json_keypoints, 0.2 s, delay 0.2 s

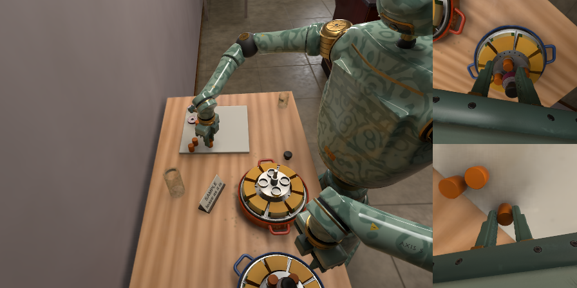R 508 -289 45, 0 -1 -100, -74 -68 0, 24. L 420 301 227, 0 0 -100, -3 100 0, 36. Base. Camera 648 454 867, -15 -65 -75, -95 30 -7
{"right": {"points": [507.5, -288.3, 165.1, 524.3, -274.5, 45.1, 491.8, -304.3, 45.2]}, "left": {"points": [420.5, 301.7, 346.6, 419.6, 329.0, 226.5, 421.2, 273.4, 226.7]}, "base": [0.0, 0.0, 0.000]}

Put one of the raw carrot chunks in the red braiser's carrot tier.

{"right": {"points": [502.2, -280.7, 195.0, 517.5, -267.7, 74.9, 487.1, -295.7, 75.2]}, "left": {"points": [420.7, 301.8, 346.5, 419.8, 329.1, 226.3, 421.4, 273.5, 226.6]}, "base": [0.1, -0.1, 0.000]}
